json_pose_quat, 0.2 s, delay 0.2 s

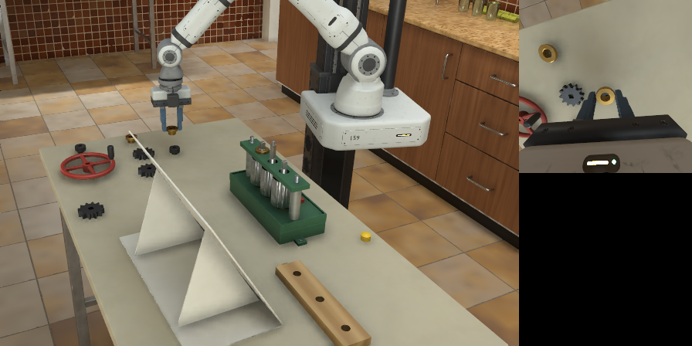R 27 -569 77, 0 0 -100, -11 99 0, 35. Base. Camera 1653 -665 776, -86 20 -47, 20 98 4
{"arm": {"position": [0.027, -0.569, 0.077], "rotation": [0.001, 0.054, -0.999, 0.002], "gripper": 0.035}, "base": [0.000, 0.000, 0.000]}

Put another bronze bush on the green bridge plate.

{"arm": {"position": [0.111, -0.523, 0.120], "rotation": [0.000, 0.070, -0.998, -0.004], "gripper": 0.025}}
